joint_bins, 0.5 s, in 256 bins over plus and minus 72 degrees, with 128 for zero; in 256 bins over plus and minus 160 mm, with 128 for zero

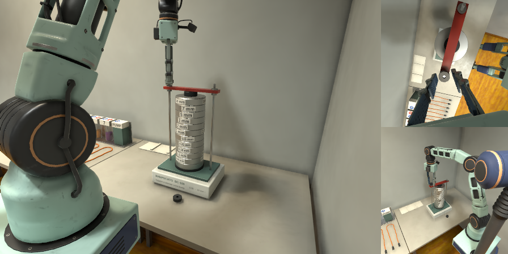R joints 17 22 29 76 -10 85 -102, 536 34 402, 0 0 -100, -92 -39 0, 44. Torso joints 344. Base. Camera -173 -297 465, 90 31 -31, 33 -94 2

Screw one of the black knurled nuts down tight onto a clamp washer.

128 128 128 128 128 128 128 35 128 128 128 128
